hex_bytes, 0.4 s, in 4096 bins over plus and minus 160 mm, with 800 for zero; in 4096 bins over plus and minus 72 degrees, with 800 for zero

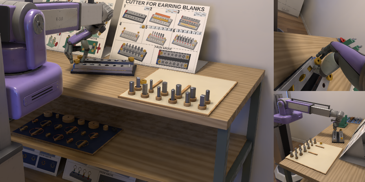R -246 571 1796, -3 100 0, -98 -3 -21, 31, tips 15 24 122, 24 70 123, 6 70 123, -8 32 78, -18 32 70. Base. Camera 626, 0 37 93, 100 -1 0

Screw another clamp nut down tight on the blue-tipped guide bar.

8058037FF7FF804804BFA7FE83280680079F7FB80D7C67FA800800800800800800800800800
